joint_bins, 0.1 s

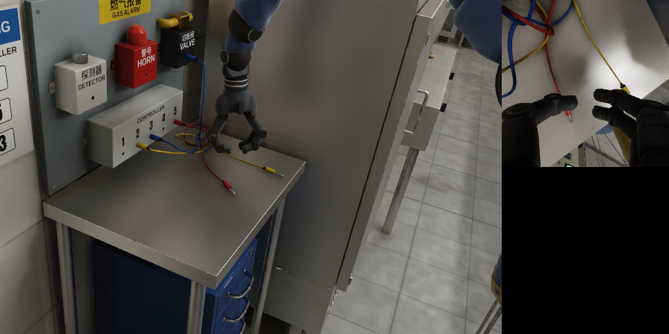R joints 5 123 -92 102 -7 28 -72, 50 -916 71, -4 13 -99, -93 36 9, 23, tips 0 -24 159, 15 22 160, -15 22 160. Torso joints 777. Base. Camera 818 -37 701, -60 -63 -50, -77 62 13

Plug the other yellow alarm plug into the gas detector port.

120 128 129 131 131 123 103 39 128 128 128 128 128 128 128 128 128 128 128 128 128
